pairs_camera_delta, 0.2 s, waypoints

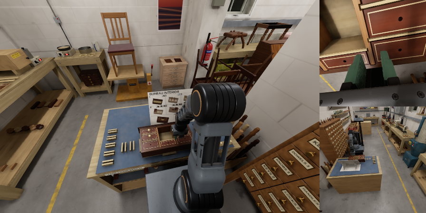R 124 200 726, -1 72 70, 98 -12 13, 30. Base. Head -11 44. Camera 1562, 0 -71 -70

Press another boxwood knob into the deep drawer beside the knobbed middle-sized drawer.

position x=+54 y=+6 z=+0 rotation rx=+0.0 ry=+0.4 rz=-0.3 | base forward=+0 left=+0 turn_left=+0.0 | head pan=-0.1 tilt=+0.0
